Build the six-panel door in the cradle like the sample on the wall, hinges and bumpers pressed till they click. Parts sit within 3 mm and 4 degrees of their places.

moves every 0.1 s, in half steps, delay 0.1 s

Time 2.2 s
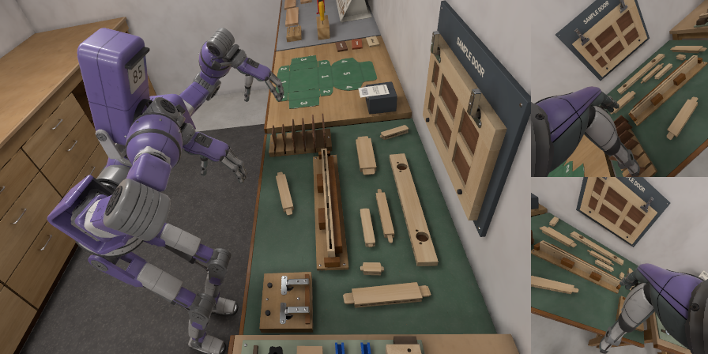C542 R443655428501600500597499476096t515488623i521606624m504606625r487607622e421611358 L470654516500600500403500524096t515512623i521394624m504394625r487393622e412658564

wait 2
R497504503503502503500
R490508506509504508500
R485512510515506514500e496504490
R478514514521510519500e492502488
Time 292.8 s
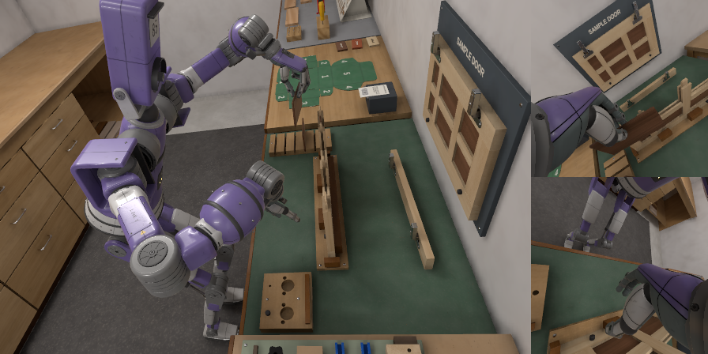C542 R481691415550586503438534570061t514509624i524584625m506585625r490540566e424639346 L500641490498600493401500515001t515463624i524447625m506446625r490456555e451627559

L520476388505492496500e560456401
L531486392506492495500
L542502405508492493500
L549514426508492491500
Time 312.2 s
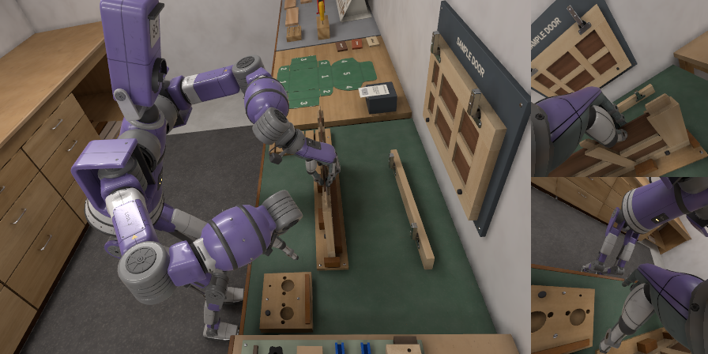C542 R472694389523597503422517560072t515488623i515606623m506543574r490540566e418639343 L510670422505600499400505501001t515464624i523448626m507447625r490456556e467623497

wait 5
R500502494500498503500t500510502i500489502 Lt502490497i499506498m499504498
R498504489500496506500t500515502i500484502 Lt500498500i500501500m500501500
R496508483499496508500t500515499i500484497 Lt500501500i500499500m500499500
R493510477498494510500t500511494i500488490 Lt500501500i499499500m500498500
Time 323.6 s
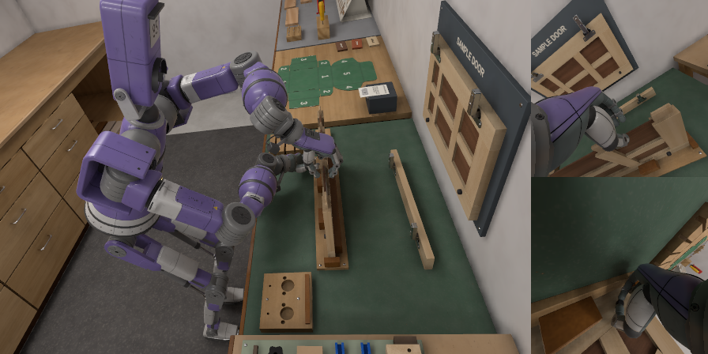C542 R512717492599510493500555584003t517534606i519558608m506545562r490543556e445685407 L510663422504600500400504501022t515472624i524435625m507435625r490460566e467620497

Rt501505498i501494496
R502500499
R502500499
hold
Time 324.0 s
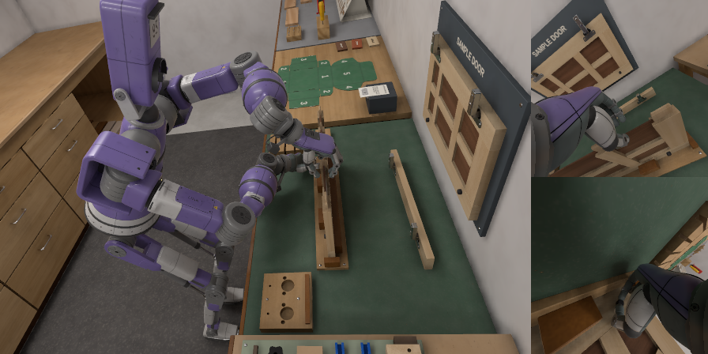C542 R512717492599510493500555584003t518534606i519558607m506545562r490543556e445685407 L510663422504600500400504501022t515472624i524435625m507435625r490460566e467620497

R504500499
hold
R504500499
R504500499
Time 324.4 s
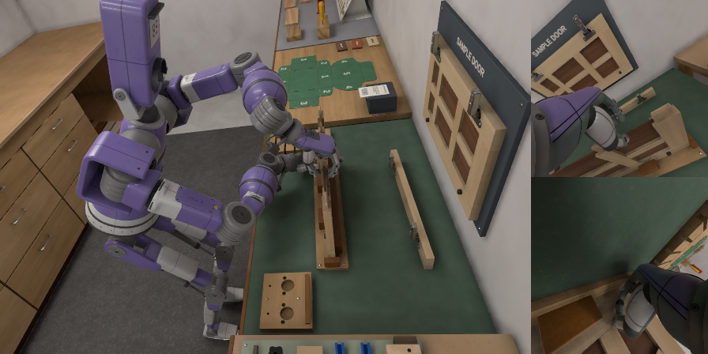C542 R513717493599510493500555584003t518534606i519558607m506545562r490543556e445684407 L510663422504600500400504501022t515472624i524435625m507435625r490460566e467620497

R504500499
R504500499
R504500499
hold
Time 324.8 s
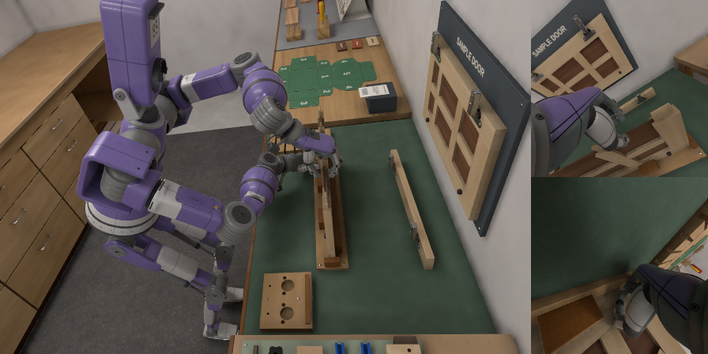C542 R513717492599510493500555584003t518534606i519558607m506545562r490543556e445684407 L510663422504600500400504501022t515472624i524435625m507435625r490460566e467620497

hold
Ri501494497
R500500500t500502500i500497499
Rt500499500i500501500
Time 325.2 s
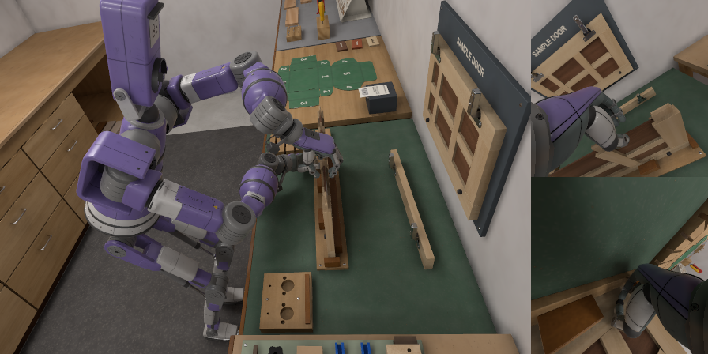C542 R513717492599510493500555584003t518534606i518558607m506545562r490543556e445684407 L510663422504600500400504501022t515472624i524435625m507435625r490460566e467620497

R500500500
R493500501t500498500i500502500
R486502502t500497500i500502500
R482502500t500496500i500504500
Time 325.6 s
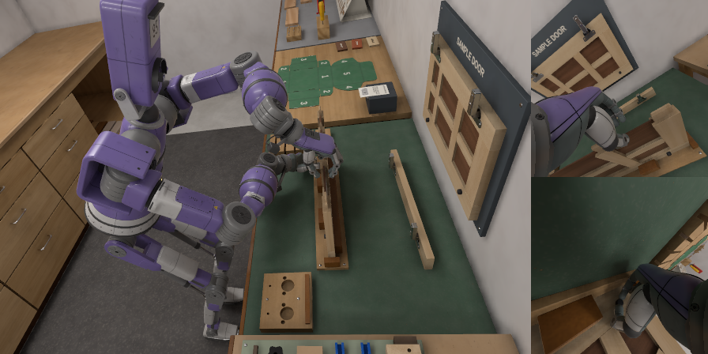C542 R512717493599510493500555584006t518532606i518560608m506545562r490543556e445685407 L510663422504600500400504501022t515472624i524435625m507435625r490460566e467620497

R483500502i499506500m500499505r500498504
Rm500498507r500499505
R496500501i499502500m500499508r500499506
Rm500500506r500499506
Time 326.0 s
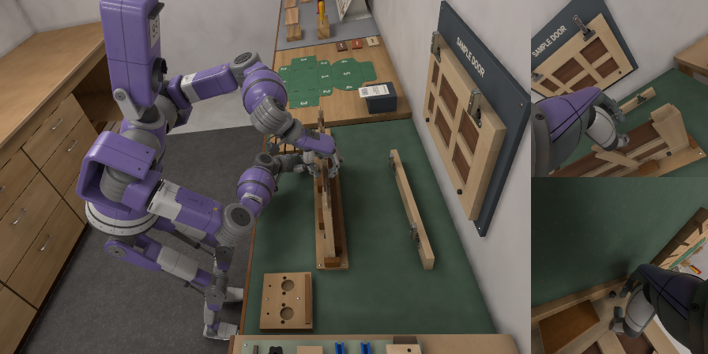C542 R510717493599510493500555583011t518529606i518566608m506544568r490542560e444686406 L510663422504600500400504501022t515472624i524435625m507435625r490460566e467620497

R500500500t499500500m500500505
Rr500499503
Rt500505500i501495500r500500502
Rr500500501
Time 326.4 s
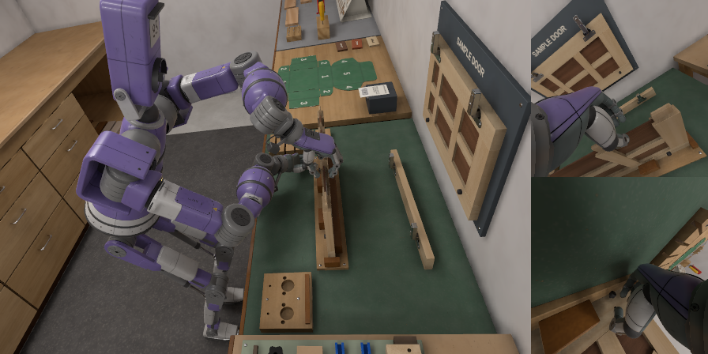C542 R509717493599510493500555583011t517529606i517566608m506543574r490540565e444686406 L510663422504600500400504501022t515472624i524435625m507435625r490460566e467620497

R497500500i500495500
Rt500502500i500495500
R497500500i501495500
Rt500501500i501495500
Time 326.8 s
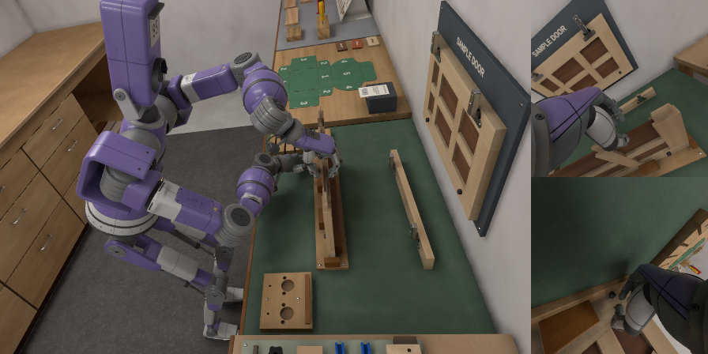C542 R509717493599510493500555584002t518534606i518559608m506543574r490540566e444686406 L510663422504600500400504501022t515472624i524435625m507435625r490460566e467620497

Rt500502500i501495500
R497502500t500503500i500495500
Rt500503500i500496500
Rt500503500
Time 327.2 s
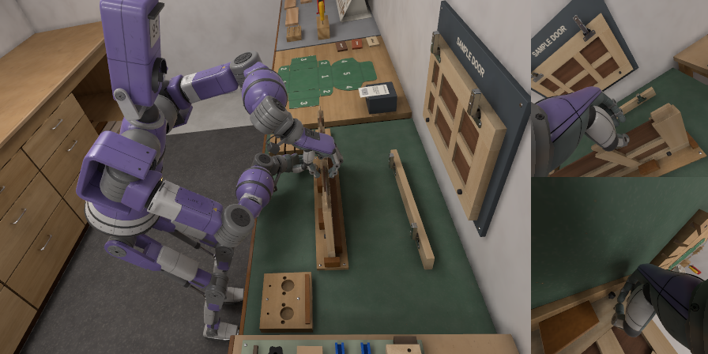C542 R509717493599510493500555584000t518536606i519553608m506543574r490540566e444686406 L510663422504600500400504501022t515472624i524435625m507435625r490460566e467620497

Rt500503500
Rt500504500
Rt500504500
R502498499t500500499i500498499
R506498498t500502498i501496498m500500499r500500499
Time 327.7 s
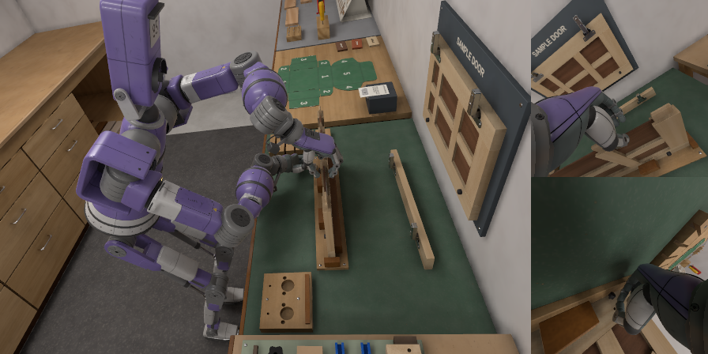C542 R509717493599510493500555584000t518540607i519552609m506543574r490540566e444686406 L510663422504600500400504501022t515472624i524435625m507435625r490460566e467620497

R510498499498502501500m500500497r500500497
R511500498m500500497
R510500499500500500500m500500497r500500497
R510500499m500500497r500501498
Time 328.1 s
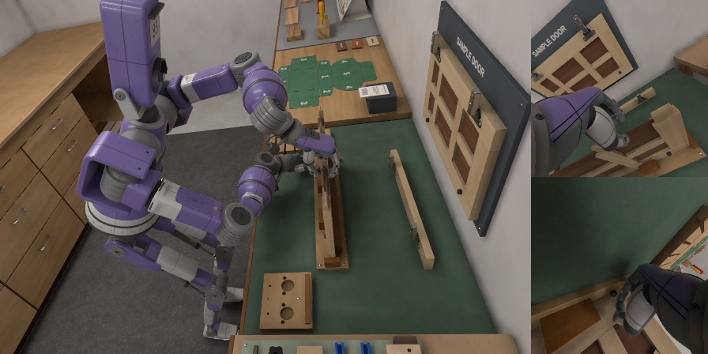C542 R511717492599511492500556583000t518540606i520551608m506543571r490540563e444685407 L510663422504600500400504501022t515472624i524435625m507435625r490460566e467620497

R511500501r500501498
R511500501
R510498499
R511500498t500502499i500498498
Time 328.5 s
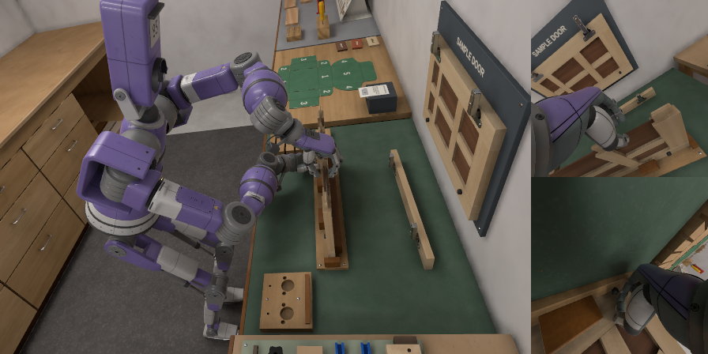C542 R513717492599510493500555583000t518540606i520551608m506543569r490541561e445685407 L510663422504600500400504501022t515472624i524435625m507435625r490460566e467620497

R511500498
R513500497t501505498i501495497
R517500498t502512494i503489493
R521500497t503518489i504483488m500501498r500500498
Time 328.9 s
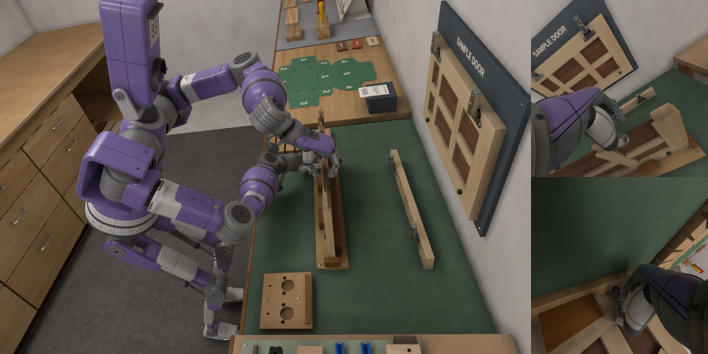C542 R514717492599511493500555583000t518539605i520551607m506543569r490541561e445684407 L510662422504600500400504501022t515472624i524435625m507435625r490460566e466620497

R523502496t503519489m500500497
Rm500500497r500501497
Rm500500497r500501497
R523500496
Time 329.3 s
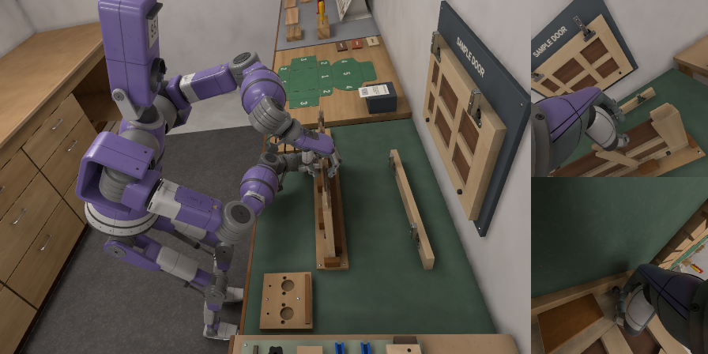C542 R514717492599511493500555583000t517539605i519551607m506544565r490542558e445684407 L509662422505600500400505501022t515472624i524435625m507435625r490460566e466620497

Rm500501498r500501498
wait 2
R520500496
R516500497
R511500498500500500500
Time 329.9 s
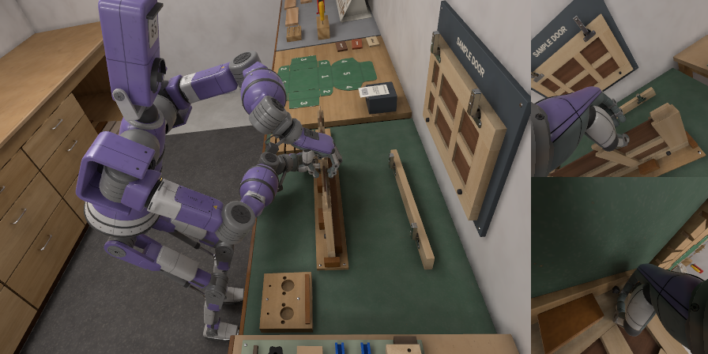C542 R514717492599511493500555583000t517539605i519551607m506545563r490543556e445684407 L510662422504600500400504501022t515472624i524435625m507435625r490460566e467620497

hold
R517500498
R521500497
R527500498
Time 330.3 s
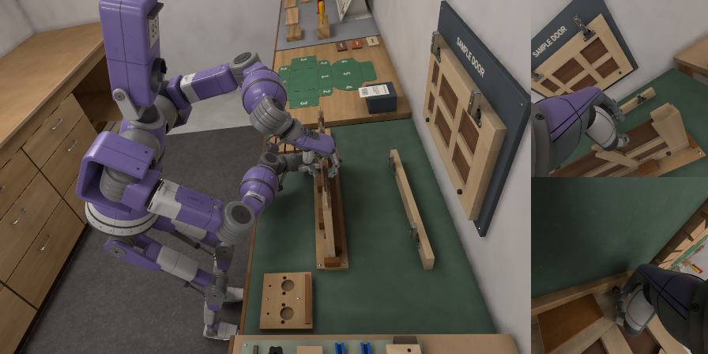C542 R514717492599511493499555584000t517539605i519551607m506545563r490543556e445684407 L509662422505600500400505501022t515472624i524435625m507435625r490460566e467620497

R529500496
R503502500500500500500t503518490
hold
hold
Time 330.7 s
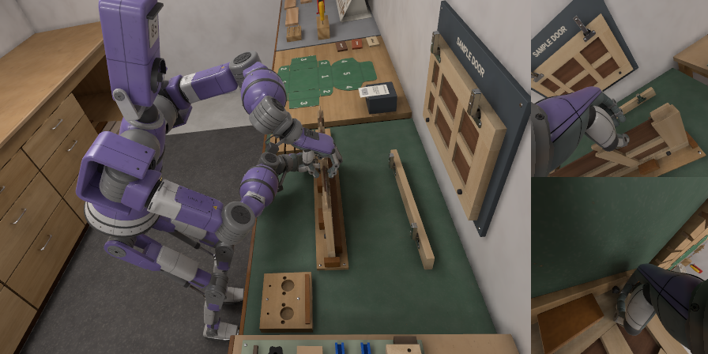C542 R514717493599511494499555584000t517541605i519550607m506545563r490543556e445684407 L510663422504600500400504501022t515472624i524435625m507435625r490460566e466620497

hold
R506500498
hold
R506498498
R509498495500502500500
R513498497
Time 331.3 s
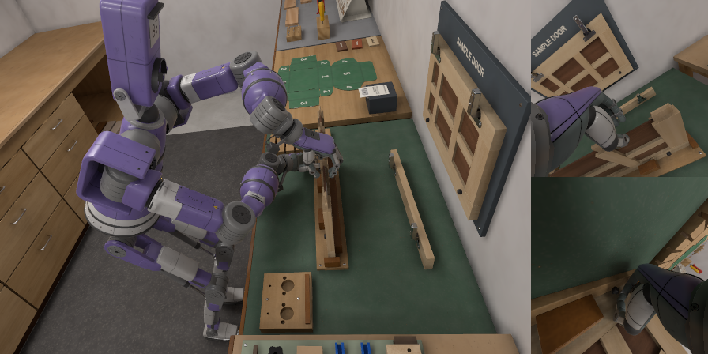C542 R514717493599511494499555584000t517541605i519550607m506545563r490543556e445685407 L510663422504600500400504501022t515472624i524435625m507435625r490460566e467620497

R517498496
R522498495
R526498493
R532498494
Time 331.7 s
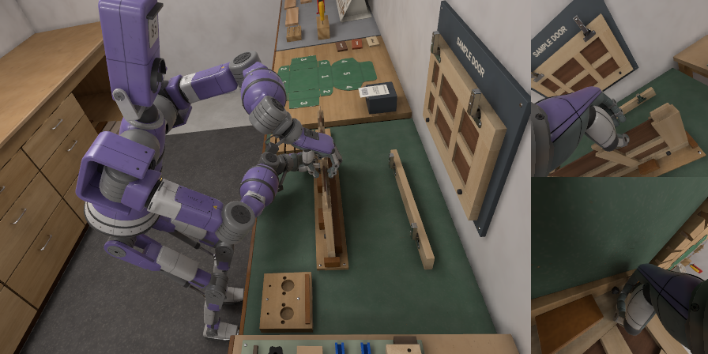C542 R514717493599511494499555584000t517541605i519550607m506545563r490543556e445684408 L509662422505600500400505501022t515472624i524435625m507435625r490460566e466620497

R534498494
R539498493
R540498492
R542498490
R543498492
R545498491
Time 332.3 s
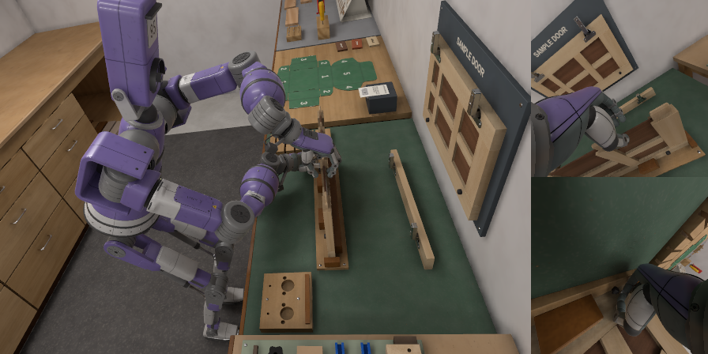C542 R514717493599512494499555584000t518540604i520549606m506545563r490543556e445684408 L509662422505600500400505501022t515472624i524435625m507435625r490460566e466620497

R546498489
R547498491i503485490
R549498489
R506504500500500500500
hold
R510506502
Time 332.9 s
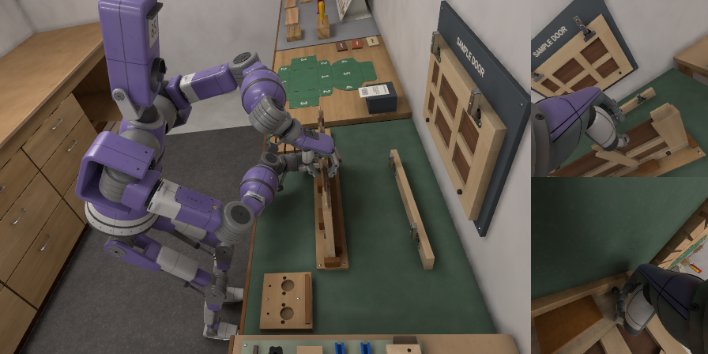C542 R514718493599511494499554584000t517541605i520550607m506545563r490543556e445685408 L510663422504600500400504501022t515472624i524435625m507435625r490460566e467620497

hold
hold
Ri504484488
R506498498t503516490i503486489
R497496497t501507496i501495495m500500502r500498503
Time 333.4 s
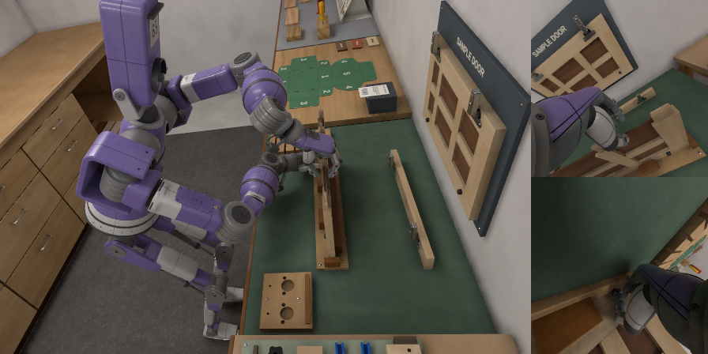C542 R514718494599512494498554584000t517541605i519550607m506545563r490543556e445685408 L510663422504600500400504501022t515472624i524435625m507435625r490460566e467620497

R485494497t501494501i499510499m500499507r500499506
R467492499t500486503i498517501m500499506r500498509
R462490499t500486503r500498507
R467492499t500490502m500500502
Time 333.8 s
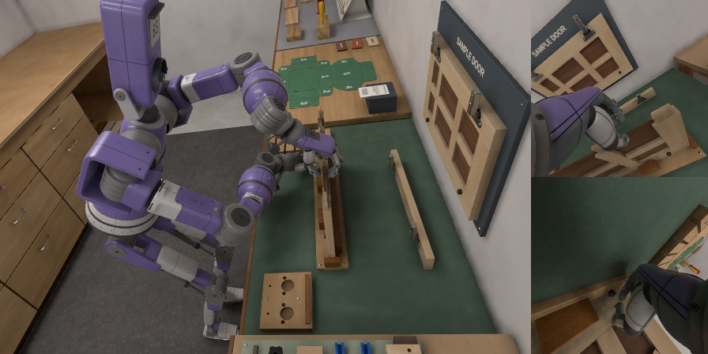C542 R509717493599512494499554584005t518533607i518562607m507544569r490541563e444686407 L510663422504600500400504501022t515472624i524435625m507435625r490460566e467620497

R477496498t500497499m500500505
Rt500499499r500500501
hold
R500500500
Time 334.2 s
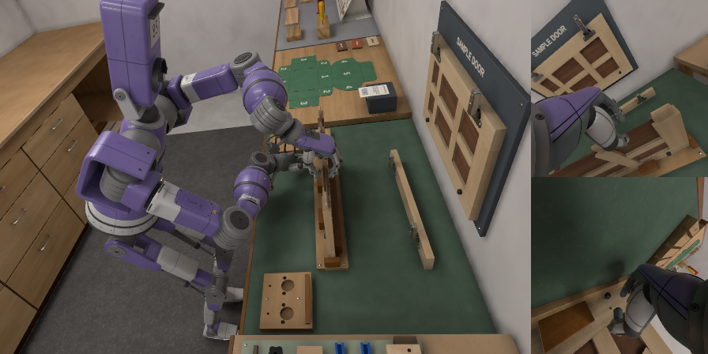C542 R506716493599512494499554584013t518527606i517567608m507544574r490540566e443687405 L510663422504600500400504501022t515472624i524435625m507435625r490460566e467620497

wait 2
R501500502504504502500t500501500i500499500
R501500502510508505500t500505499i501495498m500500499r500500498
R500502503517512507500t500502499i500498499m499500500r500501500
R501504504521516506500t501506498i501494498m500500498r500501498
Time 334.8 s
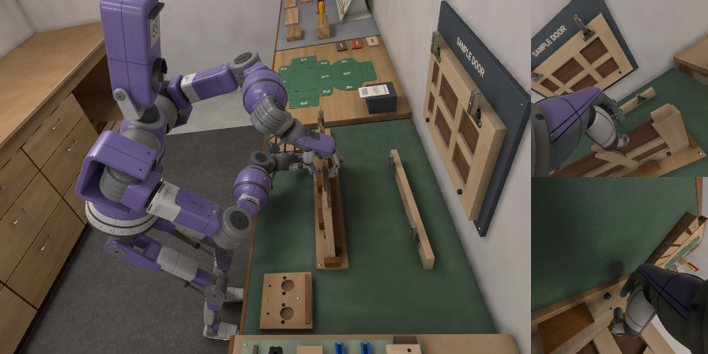C542 R506716493599514492500551586011t518528606i518566608m507544574r490540566e442688406 L510663422504600500400504501022t515472624i524435625m507435625r490460566e467620497

R501504504525518508500t500498501i500501501m500500501r500500501
R502502506528520511500
R504504505528522511500i499503501e484516519
R503504503528522508500
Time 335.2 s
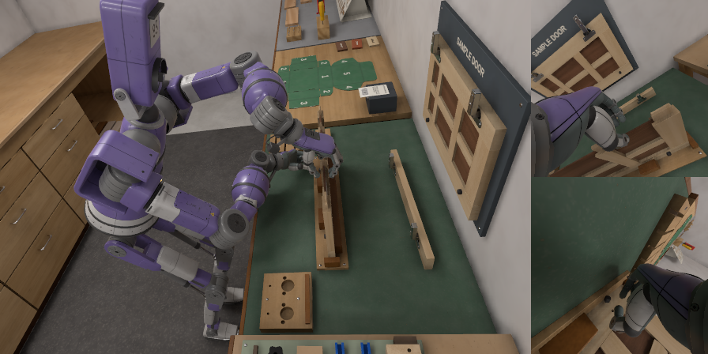C542 R506717493596522482509536593009t518530606i518564607m506543574r490540566e438692409 L510663422504600500400504501022t515472624i524435625m507435625r490460566e467620497

R503508503528522508500
R505510503528520511500
R507512505526518509500
R507512502522518507500
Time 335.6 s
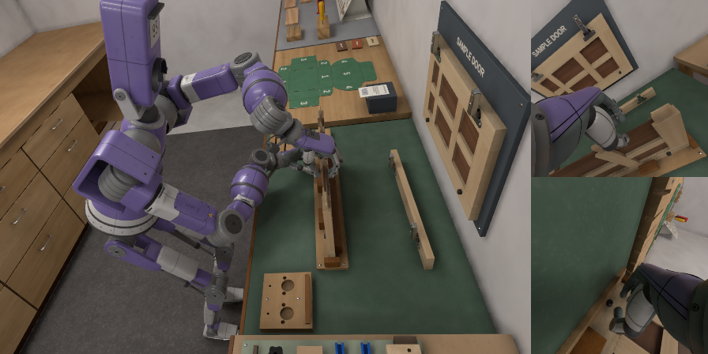C542 R507719494590534473523516596011t517528606i517565608m506544574r490540566e434696414 L510663422504600500400504501022t515472624i524435625m507435625r490460566e467620497

R504510502515512505500
R503506500511508504500
R501502502
hold
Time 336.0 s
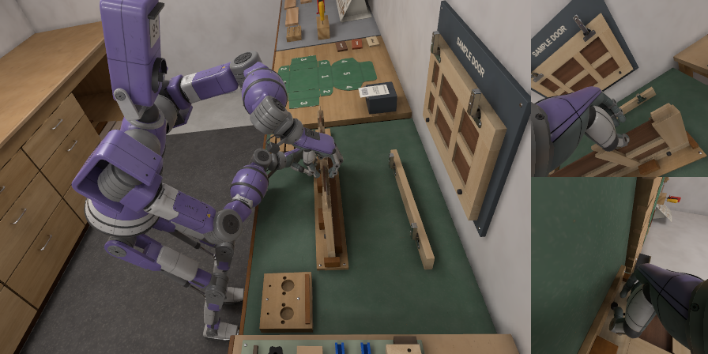C542 R508721494585542469532505595011t517528606i517565608m506544574r490540566e431698417 L510663422504600500400504501022t515472624i524435625m507435625r490460566e467620497

hold
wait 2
R502502499
R506504498
R510506496
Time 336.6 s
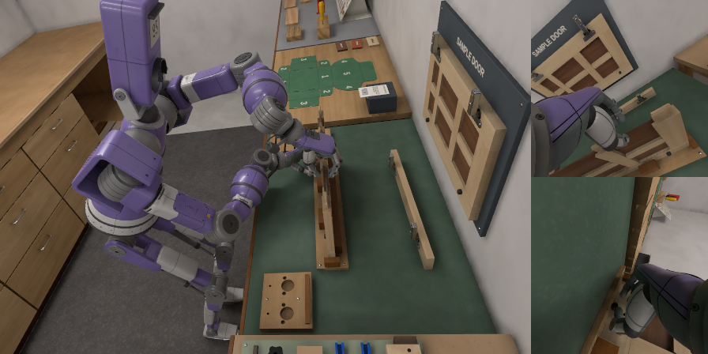C542 R508722494585542469532505595011t517528606i517565608m506544574r490540566e431698417 L510663422504600500400504501022t515472624i524435625m507435625r490460566e467620497

R510506496
R509504498
R507504496
R507506496
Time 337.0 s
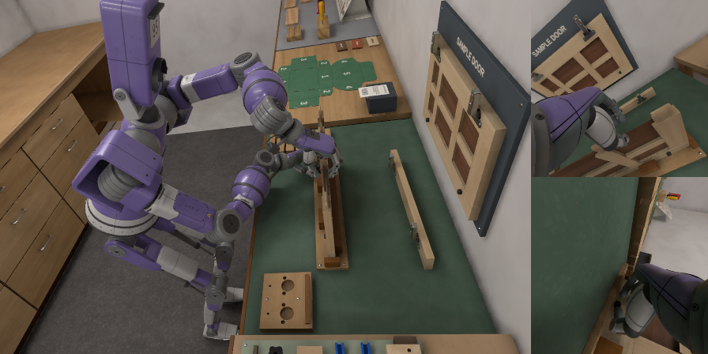C542 R510723493585542469532505595011t517528606i517565608m506544574r490540566e432698417 L510663422504600500400504501022t515472624i524435625m507435625r490460566e467620497

R507506496
R507504499
R506502498
hold
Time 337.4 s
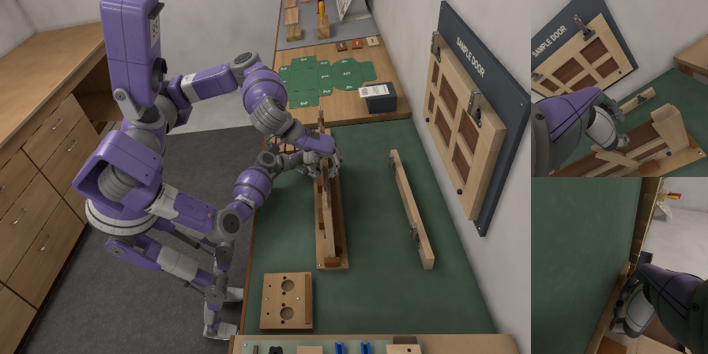C542 R512724493585542469532505595011t517528606i517565608m506544574r490540566e432698417 L510663422504600500400504501022t515472624i524435625m507435625r490460566e467620497

hold
hold
Rt500505500i501495500
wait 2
Rt500502500i500495500
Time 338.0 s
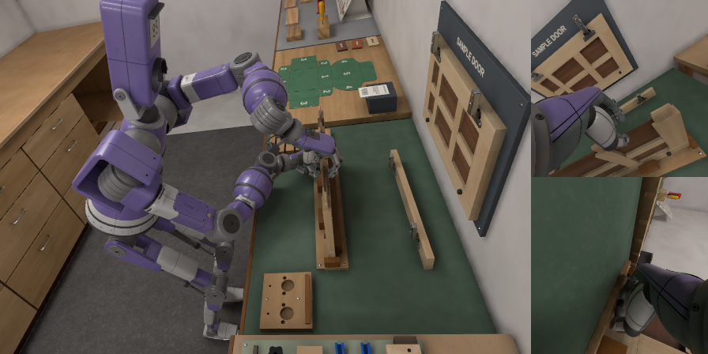C542 R512724493585542469532505595005t518532607i518561608m506544574r490540566e432698417 L510663422504600500400504501022t515472624i524435625m507435625r490460566e467620497

Ri500495500
Rt500502500i500495500
Rt500499499i500499499
Rt501502498i501498498m500500498r500500498
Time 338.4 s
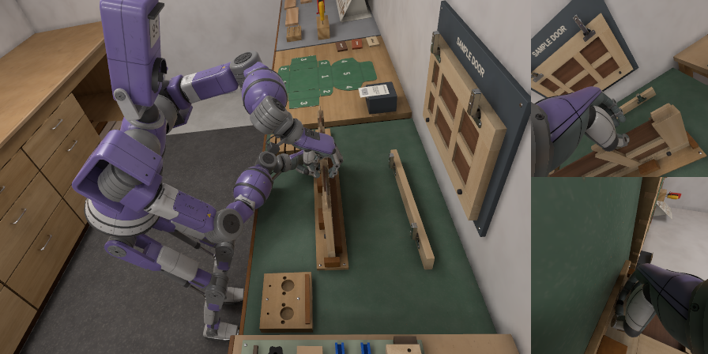C542 R512724493585542469532505595003t517533607i518558608m506544574r490540566e432698417 L510663422504600500400504501022t515472624i524435625m507435625r490460566e467620497

Rt501504497i501496497m500500497r500500497
Rm500500497
Rt500505498i500495498m500500497r500500497
Rt500504498i500496499m500500497r500500497
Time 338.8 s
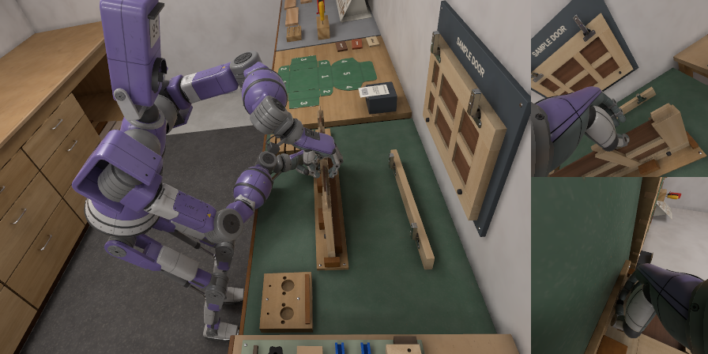C542 R512724492585542469532505595003t518533606i519558607m506544572r490540563e432698417 L510663422504600500400504501022t515472624i524435625m507435625r490460566e467620497

Rt500502499i500498500m500500497
Rm500500497r500501498
hold
hold
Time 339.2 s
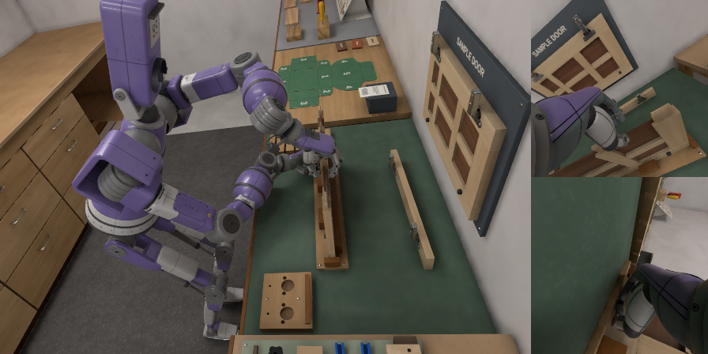C542 R512724493585542469532505595003t518533606i518558608m507544568r490541560e432698417 L510663422504600500400504501022t515472624i524435625m507435625r490460566e467620497

R500498500
R497496500
R496492501
R493490501500494500500
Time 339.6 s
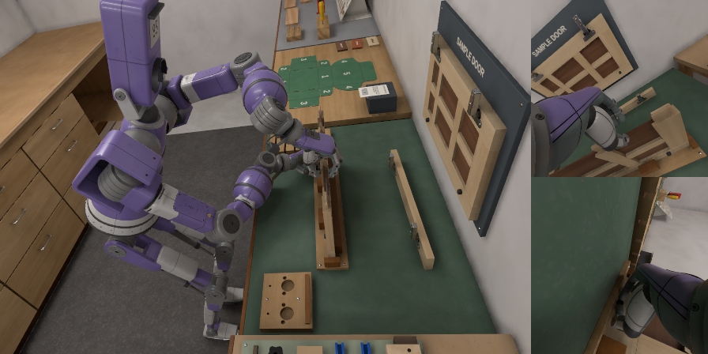C542 R511723492585542469532505595003t518533606i518558608m507544567r490541560e432698417 L510663422504600500400504501022t515472624i524435625m507435625r490460566e467620497

R490488498496482501500
R490488495494472502500
R492486497494468502500m500500501
R492488497493468504500
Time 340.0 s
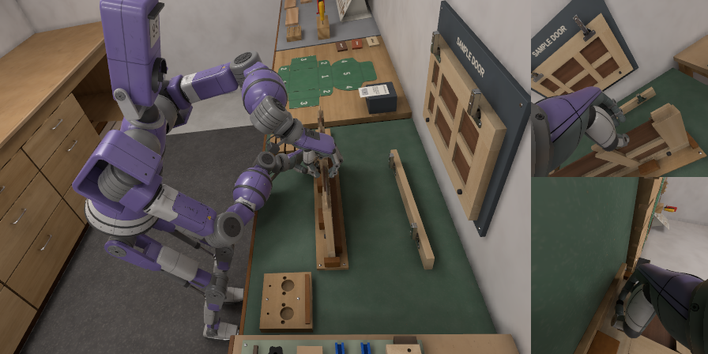C542 R509720493589542481517508598003t518533606i518558608m507544567r490541560e435695408 L510663422504600500400504501022t515472624i524435625m507435625r490460566e467620497

R492488497494472505500t500503498i501497498m500501500e532464454
R492490497495476504500t500502499m500500499e528466462
R496494498497482503500
R499496498498490501500i500498499
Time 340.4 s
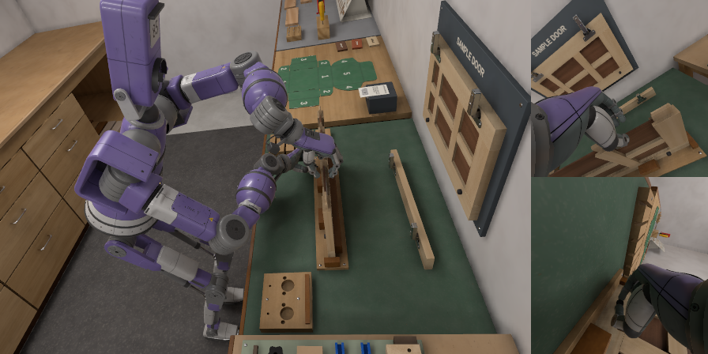C542 R508718492590544497497513599003t518533606i519558608m507544567r490541560e441688400 L510663422504600500400504501022t515472624i524435625m507435625r490460566e467620497

hold
Rm500500501
hold
hold
